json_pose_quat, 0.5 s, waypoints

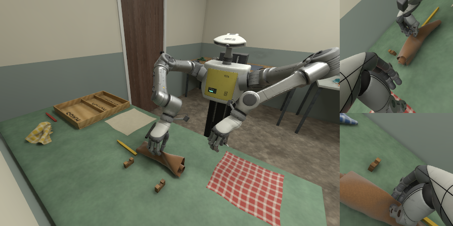R 804 -24 885, 1 0 -100, 100 -3 1, 9, tips 18 44 130, 24 66 134, 6 71 134, -12 73 131. L 663 198 944, 0 0 -100, -89 45 0, 32, tips 15 -27 134, 25 -75 135, 6 -75 136, -11 -75 132. Base. Camera 1235 318 1410, -72 -49 -50, -58 82 3
{"right": {"position": [0.804, -0.024, 0.885], "rotation": [0.001, 0.718, 0.696, 0.003], "gripper": 0.009, "thumb": [0.018, 0.044, 0.130], "index": [0.024, 0.066, 0.134], "middle": [0.006, 0.071, 0.134], "ring": [-0.012, 0.073, 0.131]}, "left": {"position": [0.663, 0.198, 0.944], "rotation": [0.001, 0.525, -0.851, -0.001], "gripper": 0.032, "thumb": [0.015, -0.027, 0.134], "index": [0.025, -0.075, 0.135], "middle": [0.006, -0.075, 0.136], "ring": [-0.011, -0.075, 0.132]}, "base": [0.000, 0.000, 0.000]}

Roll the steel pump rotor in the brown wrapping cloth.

{"right": {"position": [0.799, -0.028, 0.908], "rotation": [0.000, 0.718, 0.696, 0.000], "gripper": 0.000, "thumb": [0.019, 0.063, 0.123], "index": [0.023, 0.052, 0.129], "middle": [0.006, 0.062, 0.132], "ring": [-0.012, 0.070, 0.131]}, "left": {"thumb": [0.015, -0.026, 0.134]}}
